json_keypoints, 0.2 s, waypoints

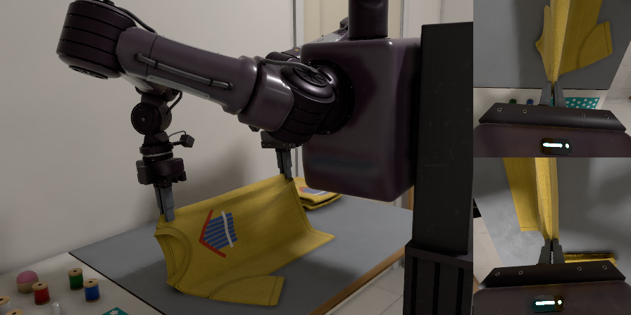R 347 -164 151, -12 1 -99, 99 -11 -12, 4. L 394 222 151, -12 1 -99, -99 11 12, 4. Base. Camera -303 828 494, 62 -75 -24, -78 -63 -5
{"right": {"points": [361.3, -165.7, 270.1, 335.6, -162.9, 152.3, 358.8, -165.6, 149.5]}, "left": {"points": [408.1, 220.0, 269.7, 381.7, 223.0, 152.1, 405.4, 220.4, 149.2]}, "base": [0.0, 0.0, 0.000]}

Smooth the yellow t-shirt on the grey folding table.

{"right": {"points": [350.3, -163.9, 283.5, 322.2, -161.1, 166.4, 342.3, -163.4, 163.3]}, "left": {"points": [396.9, 221.7, 283.5, 368.8, 225.3, 166.5, 389.0, 223.0, 163.4]}, "base": [0.1, 0.0, 0.000]}
